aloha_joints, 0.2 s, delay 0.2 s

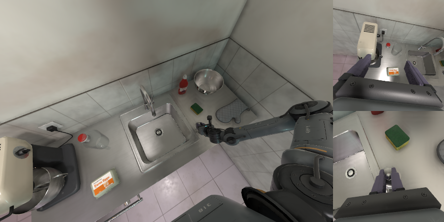R joints 50 74 -119 117 21 -50 -86, 353 -377 994, 60 -14 -79, -23 -97 0, 19. L joints 89 133 -49 133 -70 29 -75, 273 513 1493, 70 -9 -70, -7 -100 5, 94. Torso joints 671. Base. Head -27 63. Camera 216 -29 1784, 40 -20 -89, -45 -89 0
[1.562, 2.324, -0.851, 2.327, -1.229, 0.499, -1.309, 1.00, 0.874, 1.284, -2.077, 2.050, 0.375, -0.880, -1.504, 0.20, 0.671, 0.000, 0.000, 0.000, -0.467, 1.106]

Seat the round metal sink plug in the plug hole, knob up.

[1.562, 2.325, -0.851, 2.328, -1.229, 0.499, -1.308, 1.00, 0.913, 1.100, -1.958, 2.029, 0.147, -0.972, -1.426, 0.00, 0.671, 0.000, 0.000, 0.001, -0.465, 1.106]
